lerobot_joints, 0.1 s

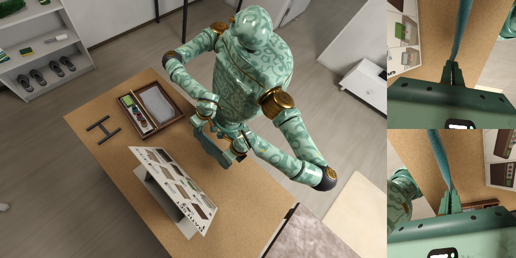R joints 100 -10 -81 89 130 -123 40, 381 130 983, 3 1 -100, 98 19 3, 4. L joints 109 82 -88 140 136 -117 19, 338 320 980, 3 1 -100, -98 -20 -3, 4. Torso joints 267. Base. Camera 663 434 1745, -29 -36 -88, -88 47 10
{"right_j1.pos": 99.7, "right_j2.pos": -9.9, "right_j3.pos": -80.6, "right_j4.pos": 88.7, "right_j5.pos": 129.6, "right_j6.pos": -122.6, "right_j7.pos": 39.9, "right_grip.pos": 4, "left_j1.pos": 109.1, "left_j2.pos": 82.1, "left_j3.pos": -88.3, "left_j4.pos": 140.4, "left_j5.pos": 135.7, "left_j6.pos": -116.6, "left_j7.pos": 19.1, "left_grip.pos": 4, "t1.pos": 266.5, "forward.pos": 0.0, "left.pos": 0.0, "turn_left.pos": 0.0}

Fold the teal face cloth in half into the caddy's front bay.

{"right_j1.pos": 98.7, "right_j2.pos": -1.9, "right_j3.pos": -79.6, "right_j4.pos": 95.8, "right_j5.pos": 130.0, "right_j6.pos": -124.4, "right_j7.pos": 40.2, "right_grip.pos": 0, "left_j1.pos": 114.0, "left_j2.pos": 71.6, "left_j3.pos": -93.9, "left_j4.pos": 139.4, "left_j5.pos": 132.6, "left_j6.pos": -112.0, "left_j7.pos": 25.9, "left_grip.pos": 0, "t1.pos": 266.4, "forward.pos": 0.0, "left.pos": 0.0, "turn_left.pos": 0.0}
